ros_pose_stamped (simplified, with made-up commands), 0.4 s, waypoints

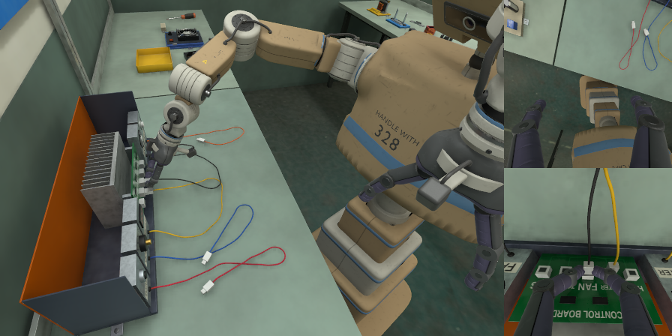R 590 -427 69, 49 -17 -86, 33 94 1, 9, tips 0 -13 145, 0 13 146. L 389 126 353, 0 0 -100, 0 -100 0, 126, tips 0 75 146, 0 -74 147. Base. Camera 672 146 646, -43 -55 -71, -81 59 4
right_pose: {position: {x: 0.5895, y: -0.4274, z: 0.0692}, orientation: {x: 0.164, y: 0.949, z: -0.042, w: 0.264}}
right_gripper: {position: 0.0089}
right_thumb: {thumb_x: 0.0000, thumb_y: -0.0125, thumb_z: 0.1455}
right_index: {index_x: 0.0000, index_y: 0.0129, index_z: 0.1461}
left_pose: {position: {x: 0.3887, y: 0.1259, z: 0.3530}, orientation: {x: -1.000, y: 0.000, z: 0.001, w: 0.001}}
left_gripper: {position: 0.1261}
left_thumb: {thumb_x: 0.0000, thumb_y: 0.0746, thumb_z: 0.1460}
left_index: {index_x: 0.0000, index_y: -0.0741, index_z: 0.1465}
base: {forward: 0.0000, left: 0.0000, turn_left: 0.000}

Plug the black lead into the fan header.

right_pose: {position: {x: 0.5991, y: -0.4308, z: 0.0698}, orientation: {x: 0.163, y: 0.948, z: -0.043, w: 0.269}}
right_gripper: {position: 0.0000}
right_thumb: {thumb_x: 0.0000, thumb_y: 0.0154, thumb_z: 0.1287}
right_index: {index_x: 0.0000, index_y: -0.0266, index_z: 0.1193}
left_pose: {position: {x: 0.3886, y: 0.1262, z: 0.3526}, orientation: {x: -1.000, y: 0.000, z: 0.001, w: 0.001}}
base: {forward: 0.0001, left: 0.0000, turn_left: 0.000}
